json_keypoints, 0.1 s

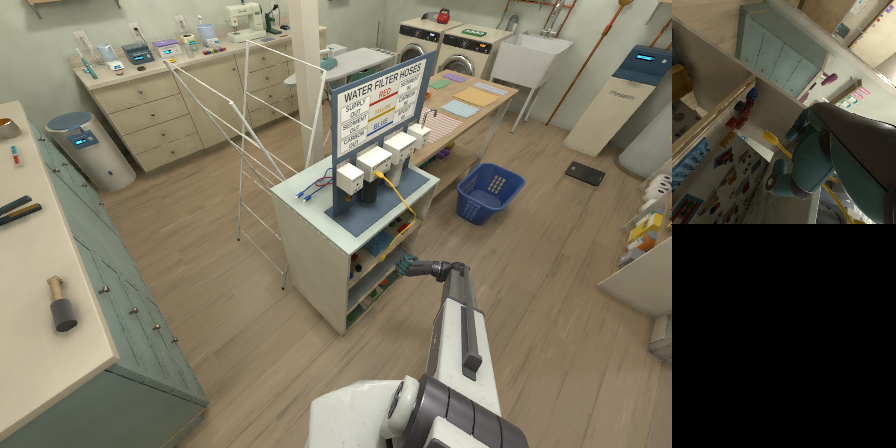R 657 -98 751, 81 57 -14, -57 82 0, 15, tips 17 24 104, 17 72 105, 6 36 87, -8 32 78, -18 32 70. Base. Head 0 49. Camera 32 170 1682, 66 0 -75, 0 -100 0
{"arm": {"points": [559.8, -166.0, 767.9, 667.3, -112.3, 751.4, 647.1, -83.4, 751.5], "thumb": [16.7, 23.7, 104.2], "index": [17.1, 71.7, 105.2], "middle": [6.4, 36.2, 86.8], "ring": [-8.3, 31.6, 78.2], "little": [-18.1, 32.1, 70.3]}, "base": [0.0, 0.0, 0.000], "head": [0.000, 0.849]}

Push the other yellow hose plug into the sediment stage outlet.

{"arm": {"points": [560.3, -158.4, 764.8, 667.7, -104.3, 749.2, 647.5, -75.3, 750.5], "thumb": [16.7, 23.5, 104.2], "index": [17.0, 71.6, 105.1], "middle": [6.1, 36.1, 87.2], "ring": [-8.3, 31.5, 77.7], "little": [-17.7, 32.5, 70.0]}, "base": [0.1, 0.0, 0.000], "head": [0.000, 0.847]}
